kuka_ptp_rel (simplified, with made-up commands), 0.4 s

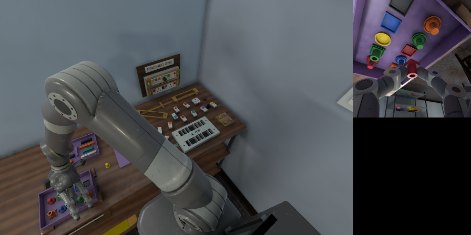R joints -26 41 12 106 21 44 150, 420 416 81, -26 37 -89, -88 -48 5, 14, tips 0 -19 176, 30 110 168, 0 18 179, -30 111 167. Torso joints 817. Base. Camera 4 115 842, 54 -36 -76, -55 -83 0

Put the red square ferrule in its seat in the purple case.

PTP_REL {A1 -0.91, A2 1.59, A3 -0.01, A4 -0.78, A5 1.23, A6 -1.65, A7 0.94}
GRIP(0.5)
